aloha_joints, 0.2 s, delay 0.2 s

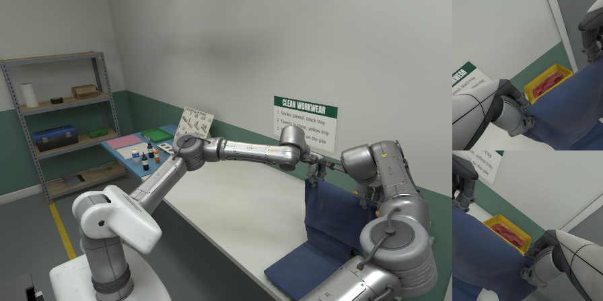R joints 106 41 -86 56 -94 65 -140, 812 -88 302, 5 0 -100, 100 0 5, 5, tips 17 43 133, 24 64 135, 6 65 135, -11 62 132. L joints 104 46 -86 82 75 -67 64, 812 109 303, 5 0 -100, -100 0 -5, 5, tips 17 -44 133, 24 -64 136, 6 -64 135, -12 -61 132. Torso joints 631. Base. Camera -9 -475 851, 54 75 -38, 79 -61 -6
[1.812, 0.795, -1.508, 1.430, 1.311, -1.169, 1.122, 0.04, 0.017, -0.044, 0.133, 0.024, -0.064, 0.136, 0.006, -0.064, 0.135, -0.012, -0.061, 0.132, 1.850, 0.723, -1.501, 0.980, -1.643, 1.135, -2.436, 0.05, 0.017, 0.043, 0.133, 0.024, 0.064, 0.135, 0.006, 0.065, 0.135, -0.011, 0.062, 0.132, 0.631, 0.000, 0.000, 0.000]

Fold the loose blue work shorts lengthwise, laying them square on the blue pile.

[1.775, 0.812, -1.522, 1.511, 1.220, -1.141, 1.212, 0.00, 0.019, -0.057, 0.128, 0.023, -0.054, 0.132, 0.006, -0.060, 0.133, -0.012, -0.059, 0.131, 1.828, 0.761, -1.521, 1.085, -1.700, 1.082, -2.349, 0.00, 0.018, 0.056, 0.128, 0.023, 0.057, 0.132, 0.006, 0.060, 0.134, -0.011, 0.060, 0.131, 0.631, 0.000, 0.000, 0.000]
